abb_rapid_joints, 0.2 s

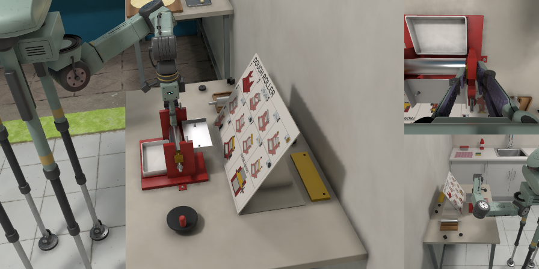R joints -31 105 74 121 -111 -96 -94, 552 -209 109, 0 0 -100, 0 100 0, 22. Torso joints 607. Base. Camera 532 -1299 889, 8 78 -62, 99 -14 -5
MoveAbsJ [-31.2,104.8,73.8,121.3,-111.1,-95.6,-93.5], vmax, fine, tool0;
g_MoveTo 22.5;
Set_torso [606.6];
Set_base [0.0,0.0,0.0];

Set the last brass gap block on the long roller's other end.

g_MoveTo 37.5;
Set_base [-0.1,0.0,0.0];
